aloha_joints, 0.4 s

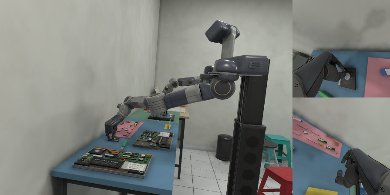R joints 96 96 -97 109 74 -48 33, 432 -428 152, 0 0 -100, 98 -19 0, 14, tips 17 27 106, 18 67 108, 6 44 74, -10 40 66, -22 39 59. L joints -8 71 -81 38 34 -82 94, 651 26 24, 0 -1 -100, -74 -67 1, 1, tips 15 -35 125, 16 -58 126, 7 -44 67, -10 -41 59, -21 -41 54. Torso joints 603. Base. Camera 260 1132 404, 17 -98 -11, -98 -18 7
[-0.137, 1.243, -1.408, 0.670, 0.593, -1.425, 1.647, 0.02, 0.015, -0.035, 0.125, 0.016, -0.058, 0.126, 0.007, -0.044, 0.067, -0.010, -0.041, 0.059, -0.021, -0.041, 0.054, 1.667, 1.681, -1.699, 1.906, 1.294, -0.842, 0.575, 0.14, 0.017, 0.027, 0.106, 0.018, 0.067, 0.108, 0.006, 0.044, 0.074, -0.010, 0.040, 0.066, -0.022, 0.039, 0.059, 0.603, 0.000, 0.000, 0.000]

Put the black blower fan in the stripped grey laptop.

[-0.137, 1.243, -1.408, 0.670, 0.593, -1.425, 1.647, 0.06, 0.015, -0.032, 0.124, 0.015, -0.063, 0.126, 0.007, -0.042, 0.070, -0.010, -0.041, 0.063, -0.021, -0.041, 0.056, 1.667, 1.681, -1.699, 1.906, 1.293, -0.842, 0.576, 0.15, 0.017, 0.026, 0.107, 0.018, 0.067, 0.108, 0.006, 0.044, 0.074, -0.010, 0.040, 0.066, -0.021, 0.039, 0.059, 0.603, 0.000, 0.000, 0.000]
